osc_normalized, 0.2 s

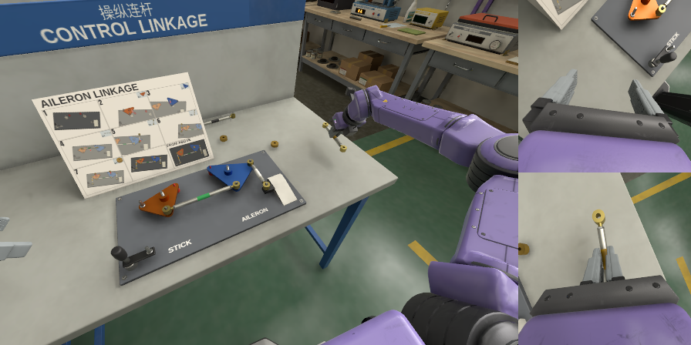R 656 -522 68, 52 -7 -85, -13 -99 0, 11. L 492 367 149, 32 -42 -85, -79 -61 0, 94. Base. Head -20 46. Camera 126 -28 543, 65 -24 -72, -34 -94 0

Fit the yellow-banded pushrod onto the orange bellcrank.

[-0.047, 0.212, 0.174, -0.008, 0.014, 0.026, 0.99, 0.000, 0.000, 0.000, 0.000, 0.000, 0.000, -1.00, 0.000, 0.000, 0.000, 0.000, 0.000]
